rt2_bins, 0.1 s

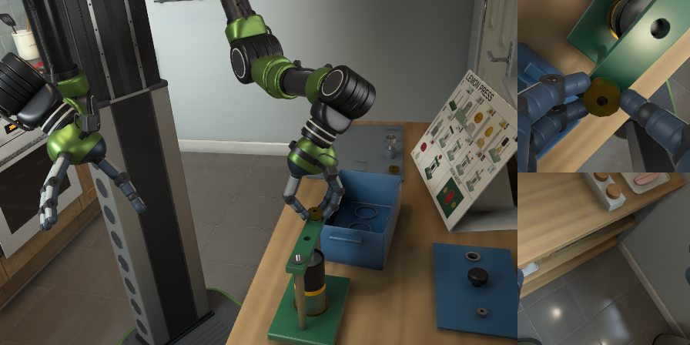R 455 -356 333, 67 -24 -71, 1 -95 32, 126, tips 0 -75 146, 12 74 147, -12 74 147. L 585 1 201, 1 -1 -100, -48 -88 0, 21, tips 0 20 144, 12 -19 146, -12 -18 146. Base. Camera 1101 -579 707, -67 58 -47, 69 72 -9

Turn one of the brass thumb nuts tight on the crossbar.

0 128 128 128 128 128 128 0 128 128 128 128 128 128 128 128 128 129 128 128 129 127 167 206 128 128 128 128 128 128 128 128 128 128 128 128
